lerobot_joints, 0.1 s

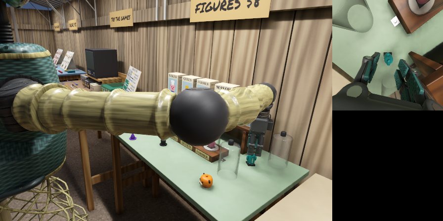R joints 102 59 72 84 98 79 -106, 831 -477 84, 7 6 -100, 77 63 9, 50. Torso joints 540. Base. Camera 94 -955 505, 51 80 -32, 85 -53 2
{"j1.pos": 102.5, "j2.pos": 59.0, "j3.pos": 72.4, "j4.pos": 84.2, "j5.pos": 98.5, "j6.pos": 78.8, "j7.pos": -105.6, "grip.pos": 45, "t1.pos": 540.4, "forward.pos": 0.0, "left.pos": 0.0, "turn_left.pos": 0.0}

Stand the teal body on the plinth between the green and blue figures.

{"j1.pos": 102.3, "j2.pos": 58.9, "j3.pos": 72.3, "j4.pos": 84.2, "j5.pos": 98.4, "j6.pos": 78.6, "j7.pos": -105.5, "grip.pos": 45, "t1.pos": 540.3, "forward.pos": 0.0, "left.pos": 0.0, "turn_left.pos": 0.0}
